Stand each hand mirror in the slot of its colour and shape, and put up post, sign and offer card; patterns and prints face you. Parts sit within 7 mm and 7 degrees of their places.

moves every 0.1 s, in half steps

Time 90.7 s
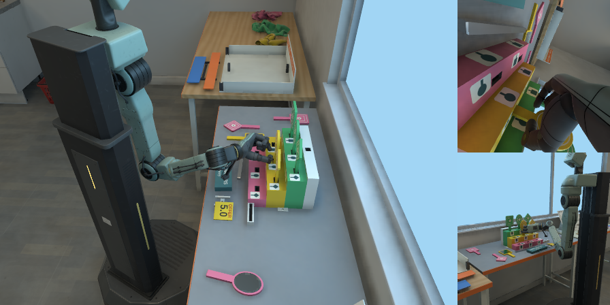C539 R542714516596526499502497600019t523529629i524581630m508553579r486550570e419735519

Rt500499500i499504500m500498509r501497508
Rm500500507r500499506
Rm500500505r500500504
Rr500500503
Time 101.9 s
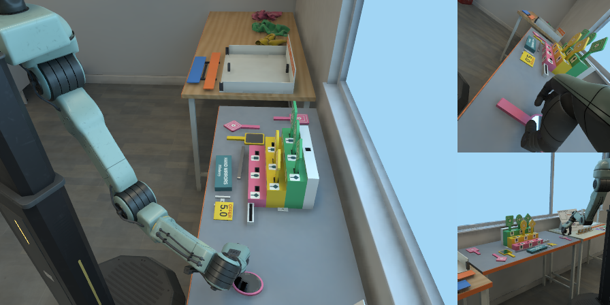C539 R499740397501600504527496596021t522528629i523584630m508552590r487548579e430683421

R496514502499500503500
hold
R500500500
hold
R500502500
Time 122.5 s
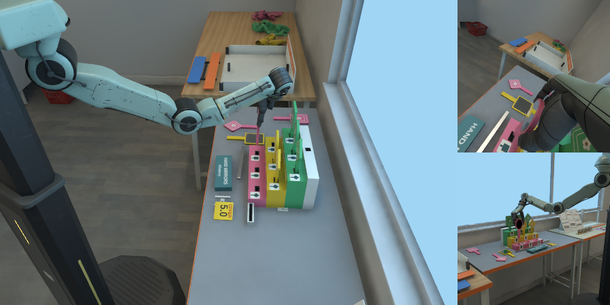C539 R529689544483599500506500600049t520508648i519600649m508554576r487551567e462652488

R500464500e499464498
R500464500e499464498
R499464498e499464498
R499464498e499464498
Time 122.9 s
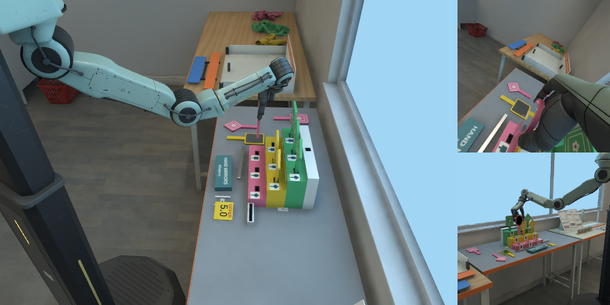C539 R529680544483599500505500600049t520508648i519600649m508554576r487551567e462644488

R500462500e499464498
R500464500e500464500
R500464500e499464498
R500468500e497464499
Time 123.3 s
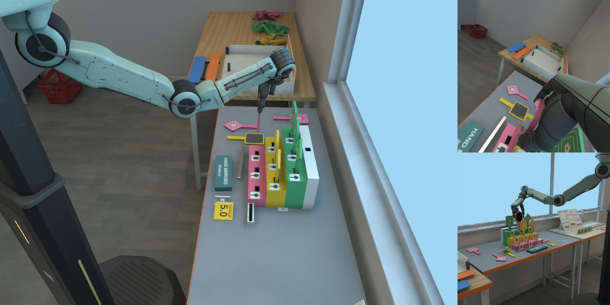C539 R529672544483599500505500600049t520508648i519600649m508554576r487551567e462636488

R500478500e497468499
hold
hold
Rt499513500r500501500
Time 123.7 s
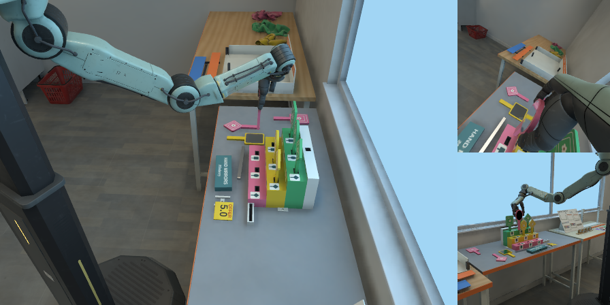C539 R529670544483599500505501600049t520508648i519600649m508554576r487551567e462632488

hold
hold
B501500501
B506500507
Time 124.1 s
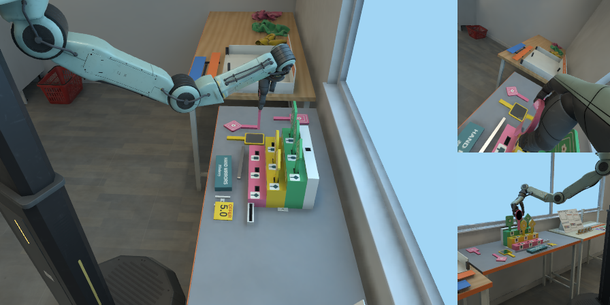C539 R529670544483599500505500600049t518508649i519600649m508554576r487552567e462632488

B514500517
R501502506500500500500 B523501529
R501504511 B530501539
B537501546
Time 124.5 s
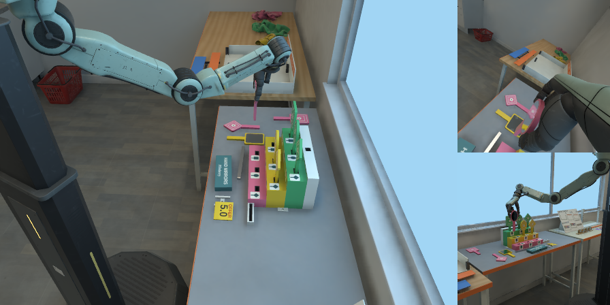C539 R525670565483599500497500600049t518508649i519600649m508554576r487552567e463632503

Rt502514500 B542502552
R498498501 B546502559
B548503560
B549503561
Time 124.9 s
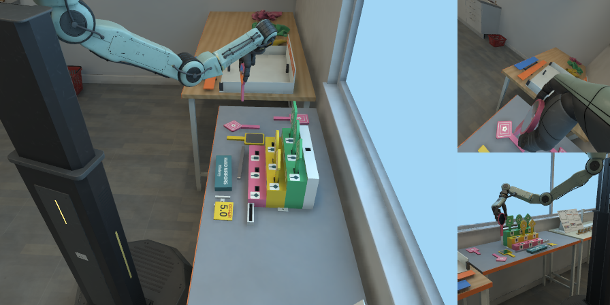C539 R511670608484599497480500598049t519508649i519600649m508554576r487552567e461632536

B548503560
B545503556
B541502551
B536502543
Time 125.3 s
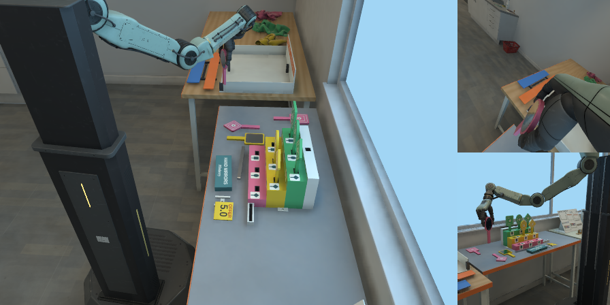C539 R490670648485599493463501593049t519509649i519600649m508554576r487552567e453632568

B529501536
B521501527
R502496495 B513501516
R503496492 B507501507
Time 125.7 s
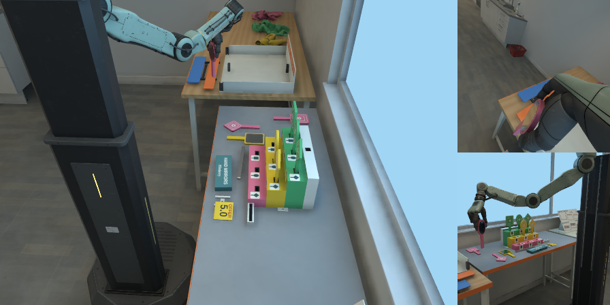C539 R477670667485599492455501589049t519509649i519600649m508554576r487552567e447632583

B510501501
B522501500
B535500499
B542500498
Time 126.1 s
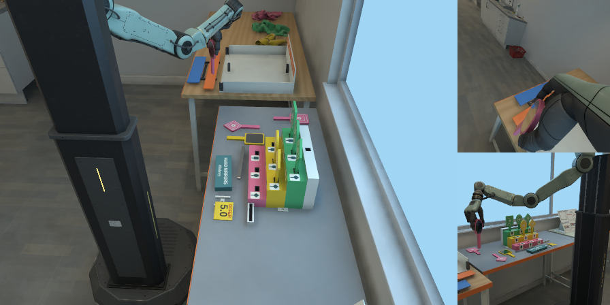C539 R477669674485599493455500589049t519509649i519600649m508554576r487552567e447632592

B541500499
R500498500 B533500499
B520500498
hold
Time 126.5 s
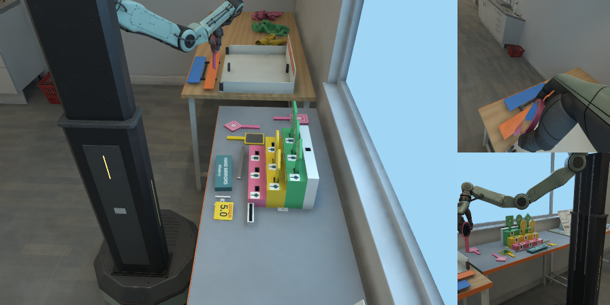C539 R478670691485599492455501589049t519509649i519600649m508554576r487552567e448632607

hold
hold
hold
hold
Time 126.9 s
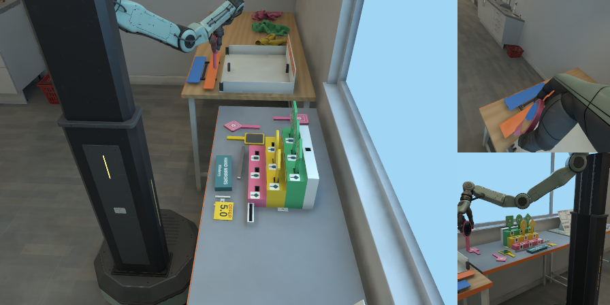C539 R479669689485599492455500589049t519509649i519600649m508554576r487552567e449632606

hold
hold
hold
hold
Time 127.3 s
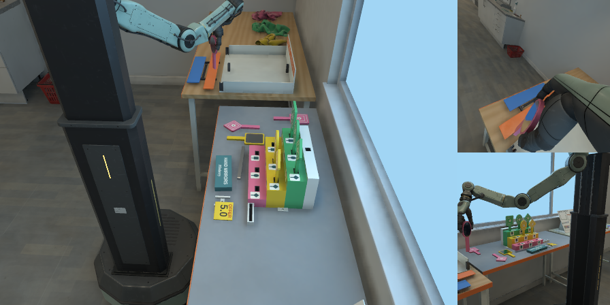C539 R478669689485599492455500589049t519509649i519600649m508554576r487552567e448632607

hold
R512502492500506500500
R527502481499512498500
R547502463497522497500
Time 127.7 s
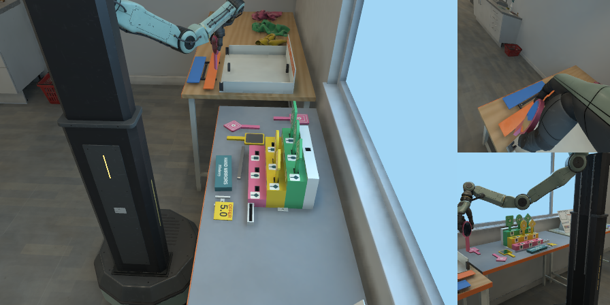C539 R481670688486599493459501591049t519509649i519600649m508554576r487552567e449633605

R561504450497530497500
R566508443497534497500
R565508441495536498500
R558508440495538498500
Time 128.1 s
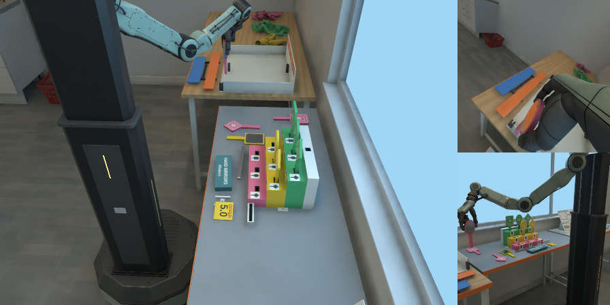C539 R495671676485599493483504599049t519509649i519600649m508554576r487552567e451639596

R551508439495538498500
R547508439495536498500
R542506439495536498500
R536508439493536499500
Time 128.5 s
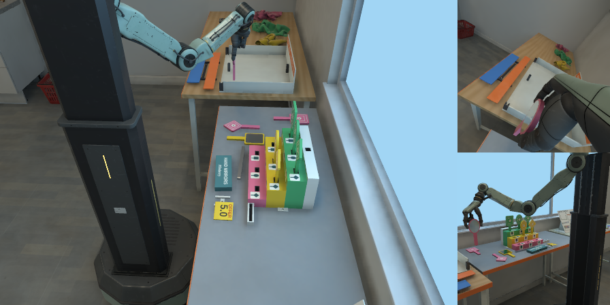C539 R506673662484599494512508599049t519509649i519600649m508554576r487552567e451645587

R532508441494536501500
R530508440496538500500
R525508440495538498500
R521508442495536498500
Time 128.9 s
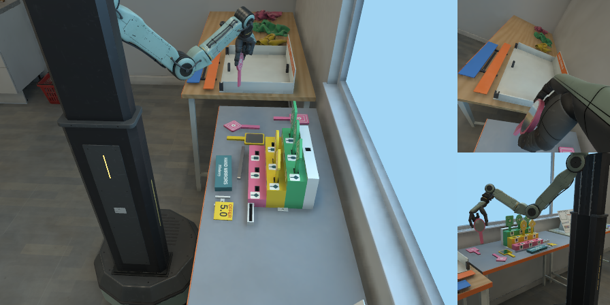C539 R512675649483598496540511591049t519509649i519600649m508554576r487552567e448651580

R520508442496536500500
R519508441497538499500
R517508441497538499500
R514508440497536499500
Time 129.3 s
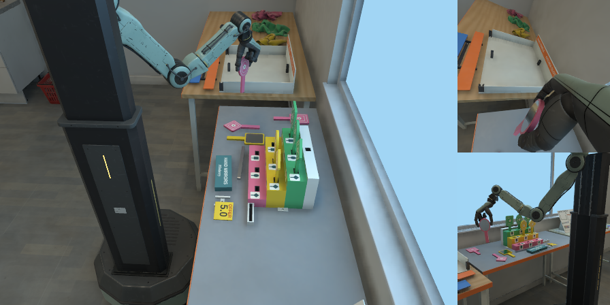C539 R517677635482598499565512575049t519509649i519600649m508554576r487552567e444657573

R513508441497536499500
R512510440497536499500
R509510439497536499500
R508510437497538499500
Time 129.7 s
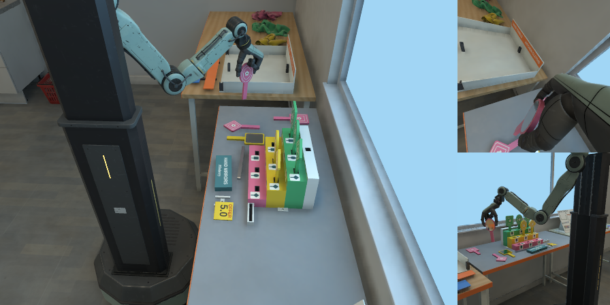C539 R519679622483599503584513554049t519509649i519600649m508554576r487552567e439661567

R510508436497538499500
R510508436497536497500
R509510434497536497500
R507510435497538499500
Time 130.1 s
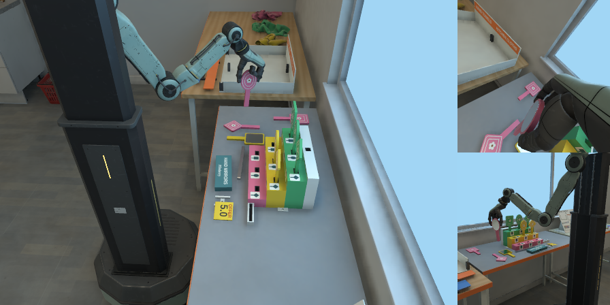C539 R522681608486599506596512527049t519509649i519600649m508554576r487552567e434665562

R506510433497538499500
R506508433497536497500
R506508433497536497500
R506508433497538499500
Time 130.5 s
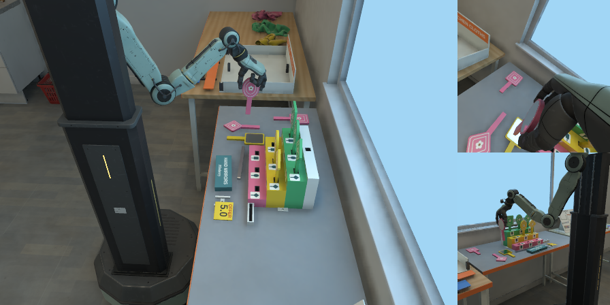C539 R523683593490599508599510498049t519509649i519600649m508554576r487552567e430667558

R505510434497538499500
R505508434497536497500
R505508434497536497500
R505508434497538499500
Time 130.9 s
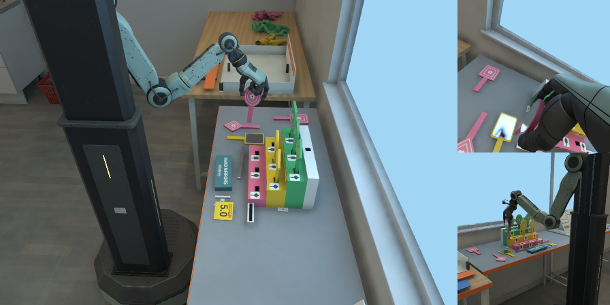C539 R525685578494599510595509470049t519509649i519600649m508554576r487552567e427669555

R504508437499538498500
R505508438499536498500
R504506437499536498500
R503506439497538499500
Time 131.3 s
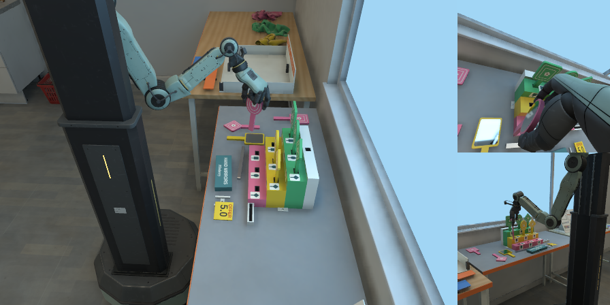C539 R526687564498599511582508444049t519509649i519600649m508554576r487552567e426669553

R503508439497538499500
R504506441499536498500
R501506440499538498500
R501506440498538496500
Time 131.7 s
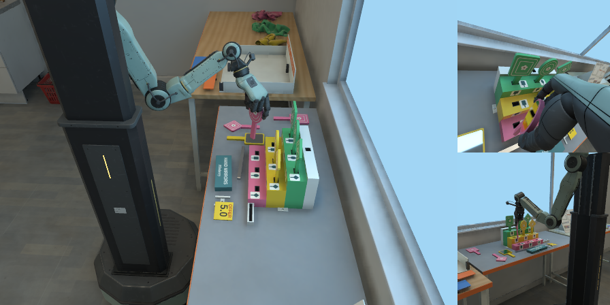C539 R526689550502599511563507422049t519509649i519600649m508554576r487552567e427669551

R502506442498538496500
R500506443498536496500
R500506443498536496500
R498508444498538496500
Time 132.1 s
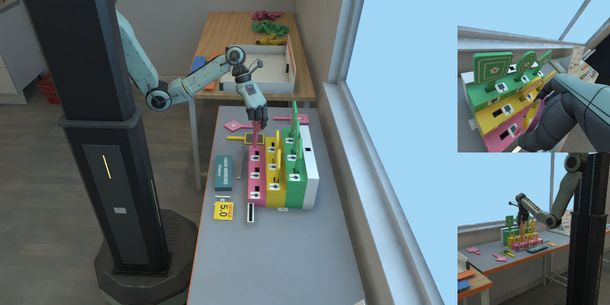C539 R527690537508599509538505408049t519509649i519600649m508554576r487552567e429668549

R498510444498538496500
R498514444497538495500
R497516446497536495500
R497522451496532495500
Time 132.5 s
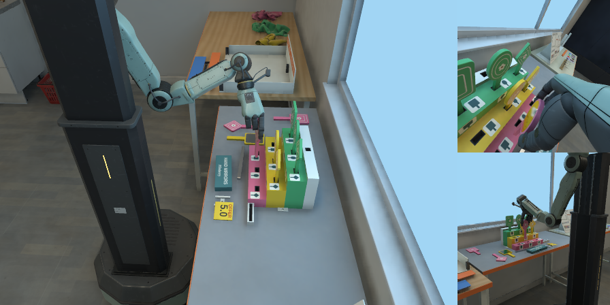C539 R527693524514599505510503401049t519509649i519600649m508554576r487552567e431668547

R499528459497528497500
R501528473497518499500
R503524488499508498500
R500514496
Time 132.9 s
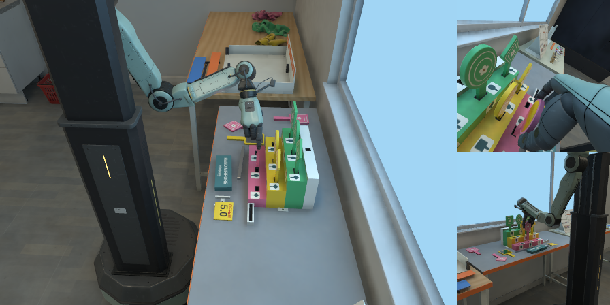C539 R527699518516599501496502400049t519509649i519600649m508554576r487552567e432667546

hold
hold
hold
hold
hold
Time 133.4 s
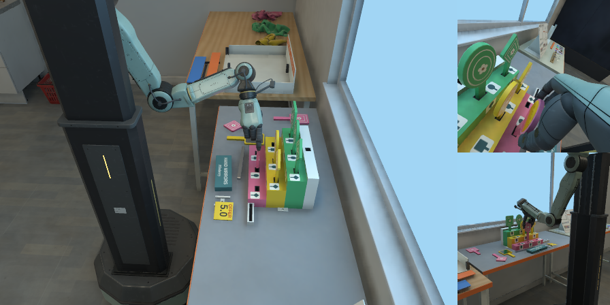C539 R527700517516599501496502400049t519509649i519600649m508554576r487552567e432667546

hold
R498498501
hold
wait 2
R499500494500502500500
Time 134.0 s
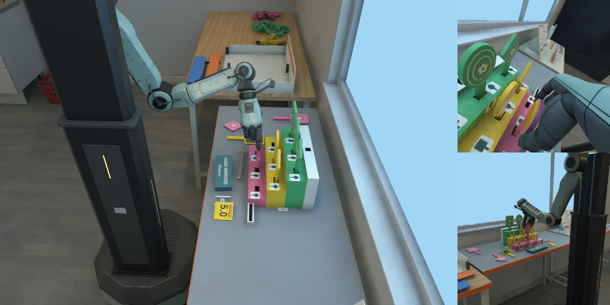C539 R527700518516599501496502400049t519509649i519600649m508554576r487552567e432667546

R501502488
R500504491
R499508498
R498510501
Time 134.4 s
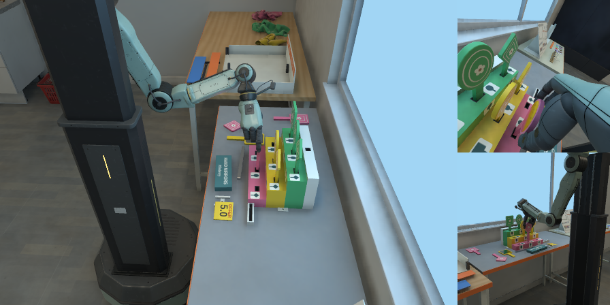C539 R527701516516599501495502400049t519509649i519600649m508554576r487552567e432667545

R500510500
R500514500
R500516500
R500510500
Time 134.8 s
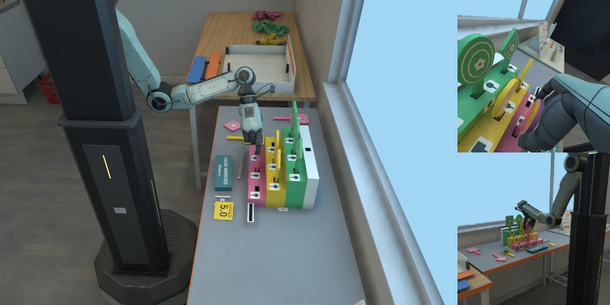C539 R527704516516599501495502400049t519509649i519600649m508554576r487552567e431668545

hold
R498500501
hold
hold
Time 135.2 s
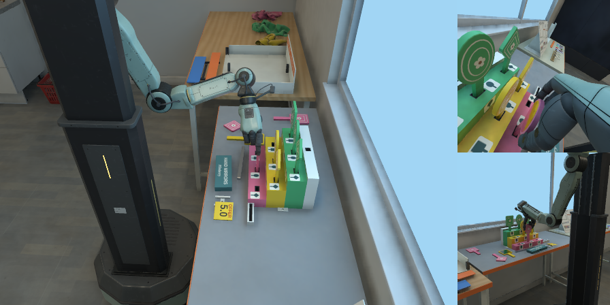C539 R527704516516599501495502400049t519509649i519600649m508554576r487552567e431668545

hold
R502512499501500502500
R502526499t500510500i501491500
R500530500t500503500i500497500
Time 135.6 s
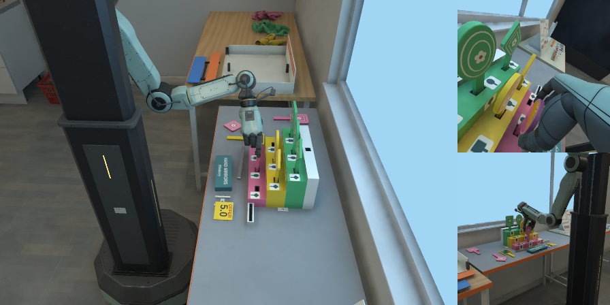C539 R527708516515599501495502400049t519508649i519600649m508554576r487552567e431668545

R500528500t500499500i500500501
R500518500i500501501
R497502499t500501500i500499500
R498484501t500501500i500499500
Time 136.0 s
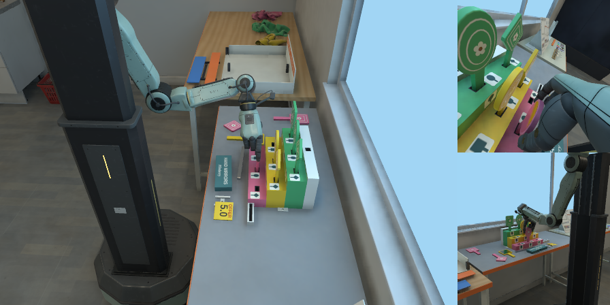C539 R527711516516599501495502400051t519507649i519602650m508554576r487552567e430668545

R500468500t500498500i500501500
R500456500t500494500i500506501m500499502r500499502
R500452500t500492500i500509500m500499507r500498506
R500470500t500495500m500501508
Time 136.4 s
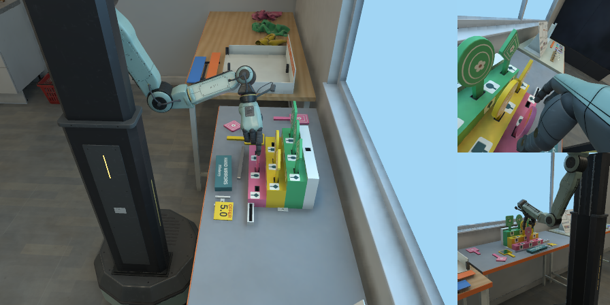C539 R527702516516599501495502400060t519501649i519609650m508552580r487550571e432667545

R500490500m500500507r500499506
Rm500500507r500499506
Rt500501500m500499506r500499506
Rr500499504
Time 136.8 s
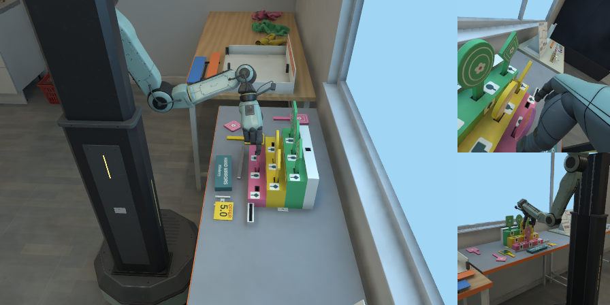C539 R527701516516599501495502400062t519501649i519611650m508552589r487549578e432667545

hold
hold
Rr500500501
hold
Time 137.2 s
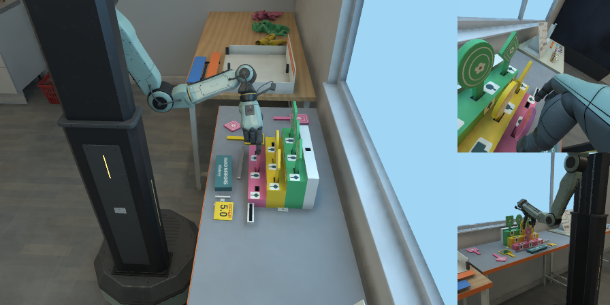C539 R527701516516599501495502400061t519501649i519611650m508552589r487549580e432667545

hold
hold
hold
hold
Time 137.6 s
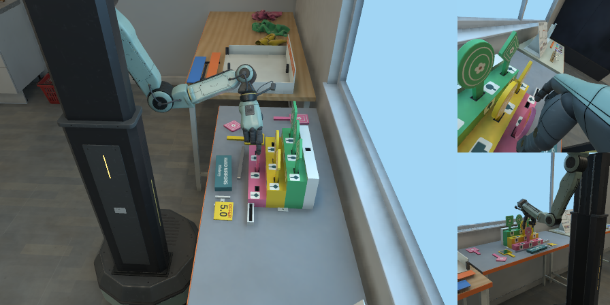C539 R527701516516599501495502400061t519501649i519611650m508552589r487549580e432667545

hold
hold
hold
hold
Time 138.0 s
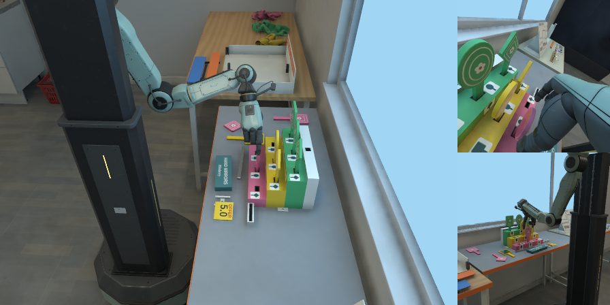C539 R527701516516599501495502400061t519501649i519611650m508552589r487549580e432667545

R501486502t500501500i500498500
R503470505t500505500i500494500
R514452525499498498500t500508500i500491500
R523446549497494499500t500509499i500489494
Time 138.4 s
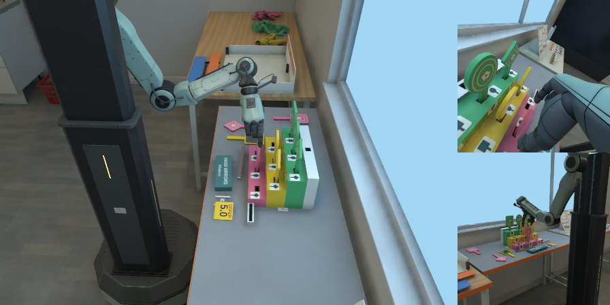C539 R529693520517599501496502400052t519507649i519603649m508552589r487549580e434666546

R528462575497492499500t500510493i501489488
R525488592497494499500t501511486i502490484
R513512595498496501500t502510483i502491487
R502530594500498504500i502491492
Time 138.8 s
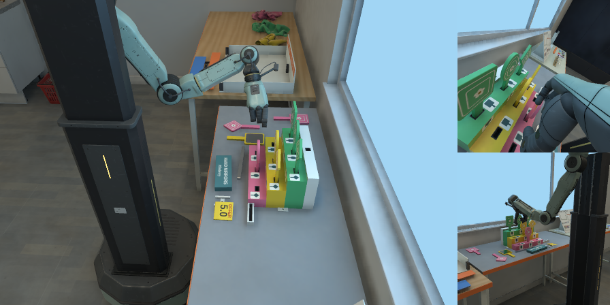C539 R533693540516599499500499400031t521520634i522589632m508552589r487549580e439664553

R488544587499502507500t502506493i501497497
R477554579499504507500t501505497i500498499
R470562573499506507500i500498500
R467564571500506509500
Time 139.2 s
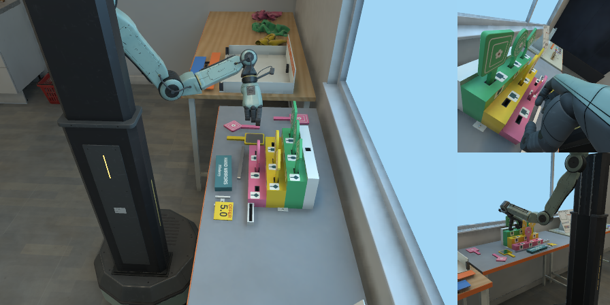C539 R528705557510599497496497400024t522526629i522585630m508552589r487549580e438663561

R466564569502504508500
R466564569501502506500
R463566568501502506500t500503499i500497499m500500499r500500499
R462566566500504509500t500501500i500501500m499500500r500499500
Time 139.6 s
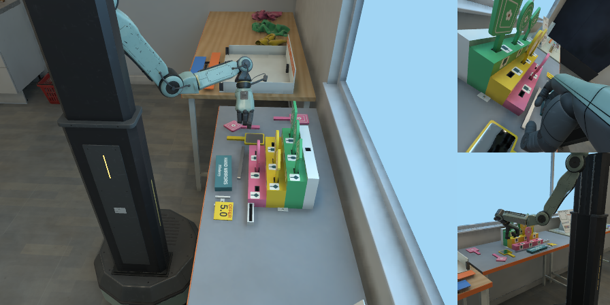C539 R519720572505600496494496400021t522527629i523583630m508552589r487549580e437663566

R465568562500504509500i500499500
R469570556501502506500t500501500i500502500m500500501
R474570543503502505500
R479566527502502504500i500501500r500501500
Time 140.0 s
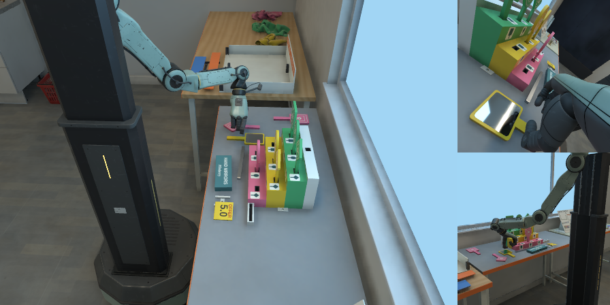C539 R513735583500600495492495400020t522529629i523584630m508552590r487548580e439660573

R489548514
R495530504
R500512500
R499504498
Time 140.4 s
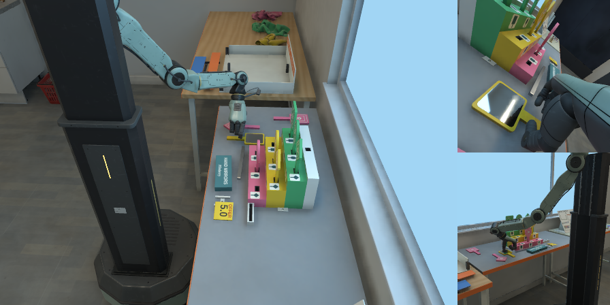C539 R512741584500600496492496400020t522529628i523584630m508552590r487549580e441658575

hold
hold
R500512500
R500526500501500502500
